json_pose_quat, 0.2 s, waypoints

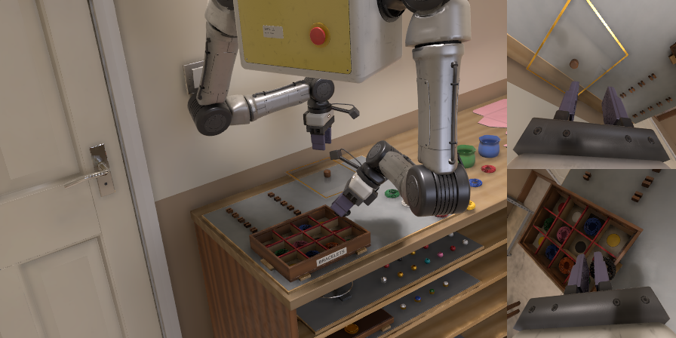R 108 40 93, -41 56 -73, 89 41 -19, 13. L 329 235 150, 0 0 -100, -98 -21 0, 40. Base. Camera -1022 -697 864, 67 60 -43, 63 -77 -11
{"right": {"position": [0.108, 0.040, 0.093], "rotation": [0.350, -0.531, -0.762, -0.121], "gripper": 0.013}, "left": {"position": [0.329, 0.235, 0.150], "rotation": [0.001, 0.779, -0.627, -0.002], "gripper": 0.040}, "base": [0.000, 0.000, 0.000]}

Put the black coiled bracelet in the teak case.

{"right": {"position": [0.063, 0.058, 0.090], "rotation": [0.365, -0.538, -0.754, -0.098], "gripper": 0.007}, "left": {"position": [0.329, 0.234, 0.150]}}
